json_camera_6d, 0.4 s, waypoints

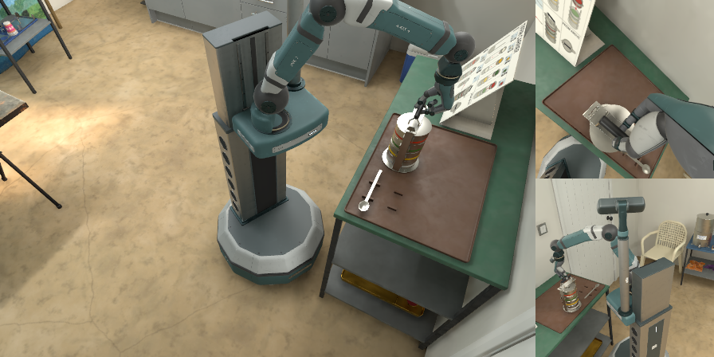R 485 -221 1139, -48 26 84, 71 67 20, 3, tips 15 34 124, 16 59 125, 7 45 63. Base. Camera 1841, -4 -61 -79
{"arm": {"position": [0.485, -0.221, 1.139], "rotation": [0.509, -0.696, 0.507, 0.714, 0.670, 0.203], "gripper": 0.003, "thumb": [0.015, 0.034, 0.124], "index": [0.016, 0.059, 0.125], "middle": [0.007, 0.045, 0.063]}, "base": [0.000, 0.000, 0.000]}

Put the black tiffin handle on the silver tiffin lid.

{"arm": {"position": [0.485, -0.214, 1.147], "rotation": [0.509, -0.696, 0.507, 0.714, 0.670, 0.203], "gripper": 0.000, "thumb": [0.017, 0.044, 0.121], "index": [0.018, 0.049, 0.122], "middle": [0.007, 0.045, 0.063]}, "base": [0.000, 0.000, 0.000]}
